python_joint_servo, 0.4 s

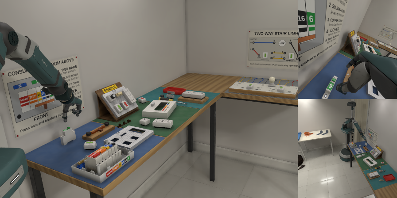R joints -91 51 82 5 31, 15 710 129, -31 14 -94, 39 92 0, 39, tips 15 10 124, 15 84 125, 6 44 74. Torso joints 689. Base. Camera 612 -417 586, -18 93 -31, 98 17 -6
arm.servo_j([-1.592, 0.894, 1.432, 0.092, 0.543])
arm.gripper.move(0.039)
arm.move_thumb(0.015, 0.010, 0.124)
arm.move_index(0.015, 0.084, 0.125)
arm.move_middle(0.006, 0.044, 0.074)
torso.move(0.689)
base.move(0.000, 0.000, 0.000)

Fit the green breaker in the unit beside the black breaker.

arm.servo_j([-1.630, 0.945, 1.438, 0.036, 0.546])
